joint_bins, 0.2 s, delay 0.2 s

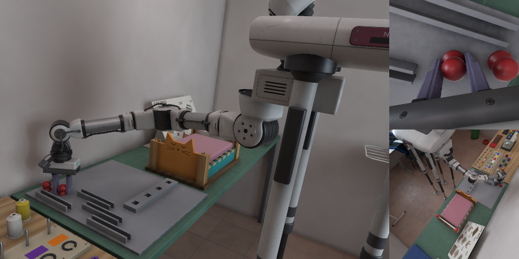R joints 14 83 -96 64 -94 82 -69, 845 201 784, 0 0 -100, 87 49 0, 32. Torso joints 634. Base. Camera 32 798 1318, 44 -86 -27, -87 -48 10

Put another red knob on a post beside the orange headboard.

129 131 130 131 130 131 129 0 128 128 128 128
